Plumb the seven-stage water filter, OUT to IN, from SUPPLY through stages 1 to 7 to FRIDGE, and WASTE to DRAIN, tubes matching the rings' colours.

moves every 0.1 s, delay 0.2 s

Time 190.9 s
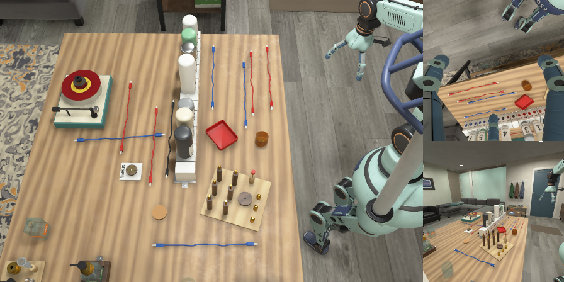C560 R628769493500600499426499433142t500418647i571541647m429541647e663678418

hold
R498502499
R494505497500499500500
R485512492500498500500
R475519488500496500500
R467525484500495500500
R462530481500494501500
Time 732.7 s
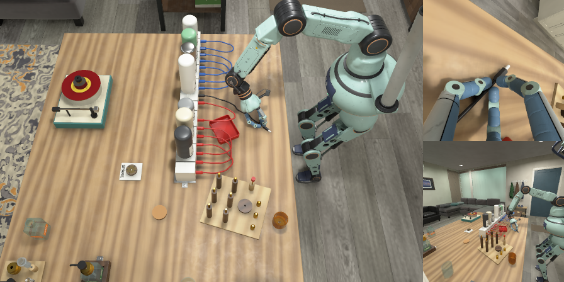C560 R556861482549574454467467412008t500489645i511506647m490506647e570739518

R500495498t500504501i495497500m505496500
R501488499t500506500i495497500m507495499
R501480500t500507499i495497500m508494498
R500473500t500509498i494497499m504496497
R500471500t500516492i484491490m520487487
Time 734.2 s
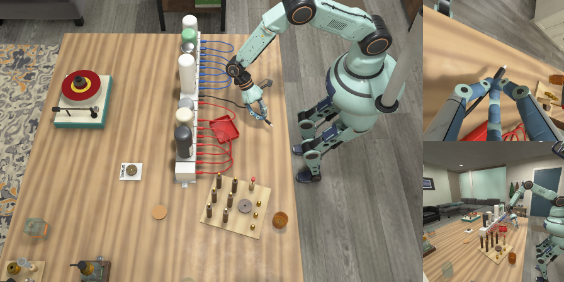C560 R556844481548574454467467412000t500494648i503503647m493506649e576726518

Ri495497494m511492491
Ri494496493m512491490
Rm513491490
Rm514490489
Rm514489489
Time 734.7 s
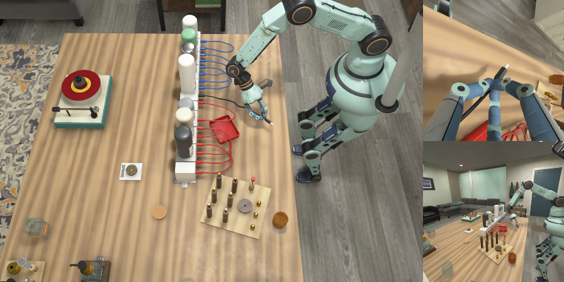C560 R556844481548574454467467412000t500493645i504504644m493507647e576726518

hold
Rm514488488
hold
Rm515488488
R499500501500502500500
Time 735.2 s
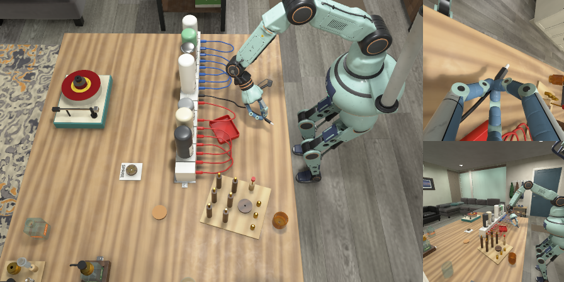C560 R556844481548574454467467412000t500494645i504505643m493508646e576726518

R497500502501506499500
R493500503501511499500
R489500504500516499500
R486500505500520498500
R484500506500524497500
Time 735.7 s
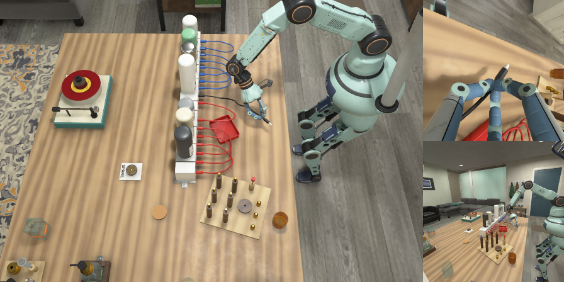C560 R554844482545574450459468415000t500494645i504505643m493508646e576726520

R484500506500525497500
R484500506500524498500
R483500506500525498500
R483500506500525498500
R484500506499525497500
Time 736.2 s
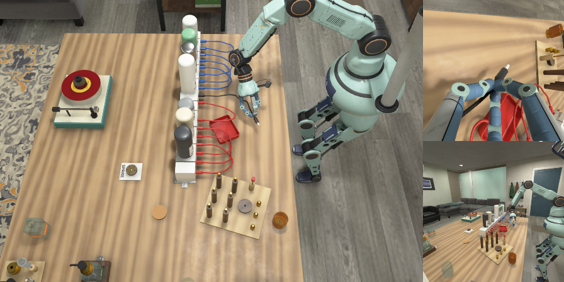C560 R545844484524573436426471439000t500494645i504505643m493508646e577724526

R484500505499525498500
R484500506499525498500
R484500505498525498500
R484500505498525498500
R484500504498525498500
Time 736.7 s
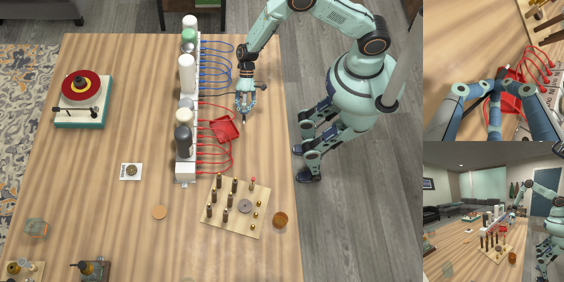C560 R535844487495572430405475480000t500494645i504505643m493508646e578721530

R484500504498525498500
R484500504498524499500
R483500504498524499500
R483500504498525499500
R483500504498526499500
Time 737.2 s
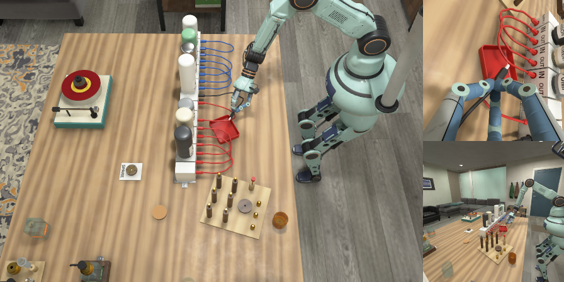C560 R526844490466570437406479526000t500494645i504505643m493508646e580719529

R483499504497526499500
R483499504497525500500
R482500504497525500500
R483501504497525500500
R483500504498525500500
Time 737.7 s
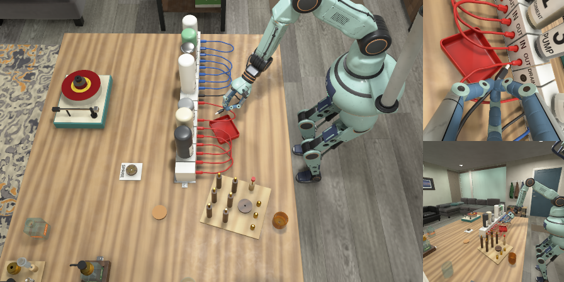C560 R516844493442568455428483567000t500495645i504505643m493508646e580718523

R484501503498524500500
R485504502498521500500
R487509500498516500500
R490513498499511501500
R494515497500506501500
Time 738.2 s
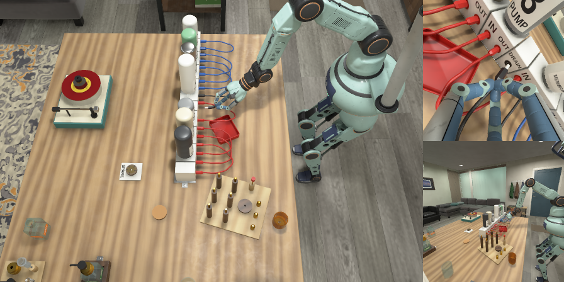C560 R507845495429568481463487592000t500495645i504505643m493508646e580720515

R496516497
R498512497
R499507498
R499503499
hold
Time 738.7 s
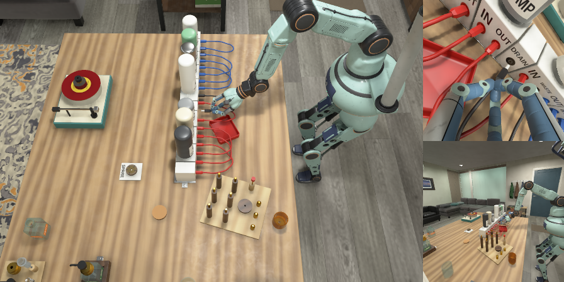C560 R503853494427567488473488596000t500495645i504505643m493508646e576728510

hold
hold
R499499500
R497498500500500499500
R495497501500499498500
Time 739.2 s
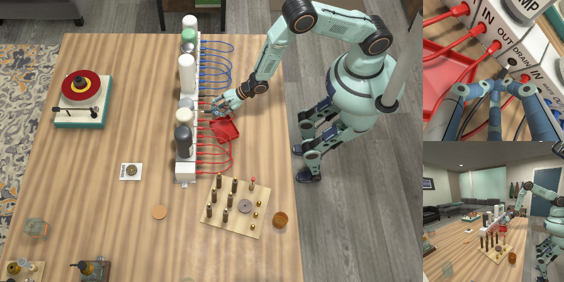C560 R503854494427567488473488596000t500495645i504505643m493508646e576729510

R495497501500499497500
R495498501
R495500501499500499500
R496502502
R496503502
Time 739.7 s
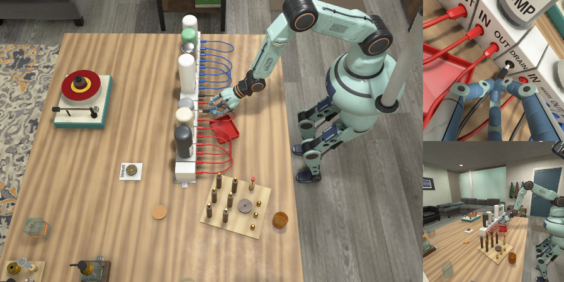C560 R501852494429569487472488595000t500495645i504505643m493508646e576728511

R496504502
R496502501
R495499500
R494498499
R493498500
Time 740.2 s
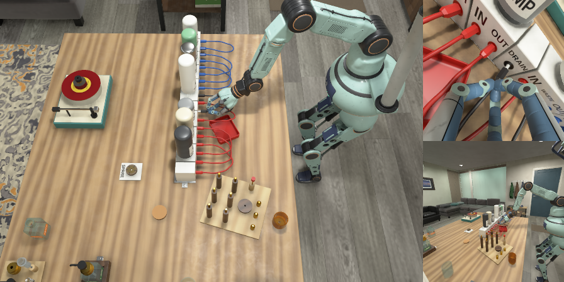C560 R499854495429570487472489595000t500495645i504505643m493508646e575729512

R492499500m515488488
R490499500
R491501500
R490499500
R489499500m515488488
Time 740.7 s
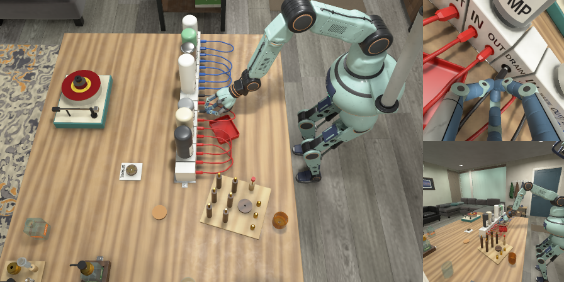C560 R497853494430570487472490595000t500494645i504505643m493508646e575730512

R488499500m516488487
R486500500i494495496
R485500500500500501500m517489487
R484500500
R486500500i495494497m518489487
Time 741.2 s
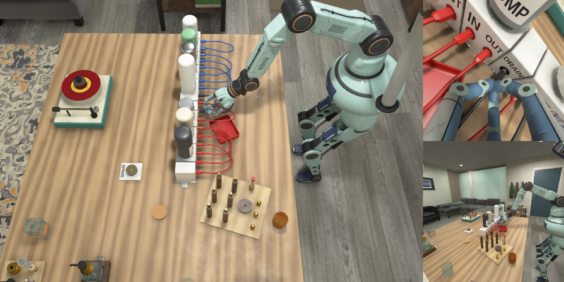C560 R495853494430570487472490595000t500494645i503503641m491506645e575730512

R484500500m519490486
R482500500i494493496
R498502500500500500500i492490494
Ri491487493m521492486
Ri494491495
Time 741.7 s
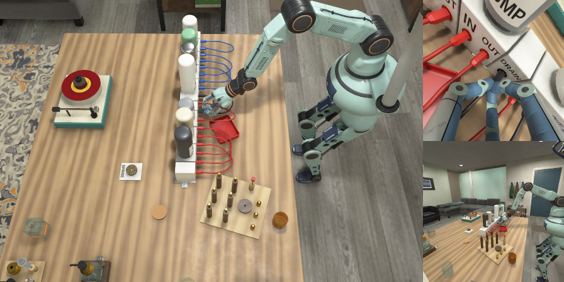C560 R493853495431571487471490595000t500492645i500502640m488503644e574731513

Ri497495497
Ri498496497
hold
R497501500
R500501500
R502501499i498496498
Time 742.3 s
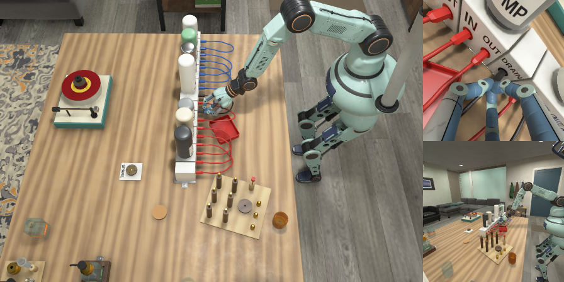C560 R494853495431571487471490595000t500493645i500503641m489503644e574730513

R503501499
hold
hold
Rt500508495i502498501m516494490
Rt500479502i525510506m488511503
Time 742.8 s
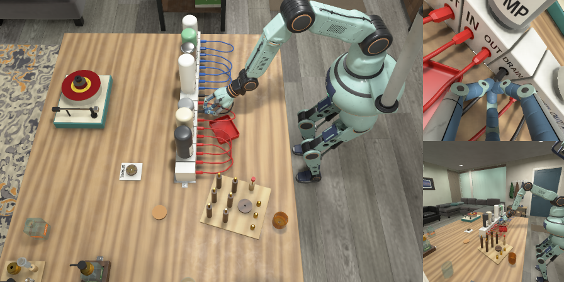C560 R495853495430571487471490595000t500493645i500504641m489503644e575730513

R500501500t500468500i538517505m477517502
R500500500t500462500i532514505m474520502
Rt500482499i516509501m481512500
R500498501t500499501i501502500m488507500
R501497502t500503501i493497498m501499499
R503491503t500518495i474485489m526484490
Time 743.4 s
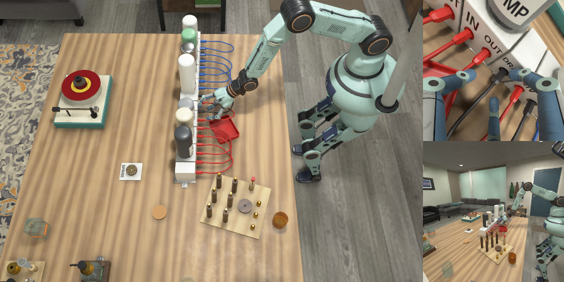C560 R494853495430571487471490595061t500460645i533518647m468520646e575730513

R505484504t500532486i459476474m544474475
R508473504t500501501i505503502m499500502
R512465505t500489505
R518457504i524516512
R522457503
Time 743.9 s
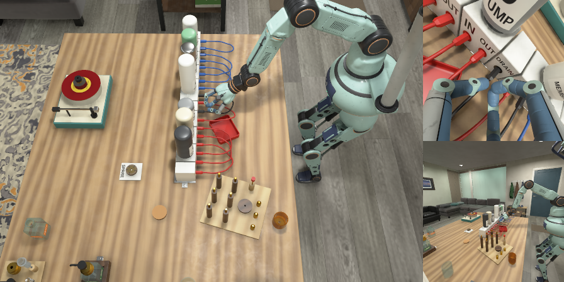C560 R497846496430571487471490595003t500485638i506501635m493503635e578724514

R515472501
R505491500t500500499m499501500
Rt500499500
hold
hold
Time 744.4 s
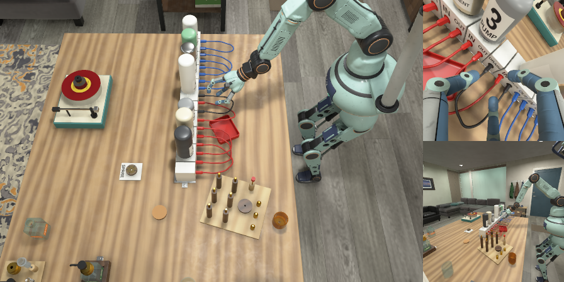C560 R504830498430571487471490595052t500466646i529517647m471517647e589709516

hold
R512480500t500489500i511506500m489506500
R525460500t500488500m489507500
R532451500i510506500
R531454500
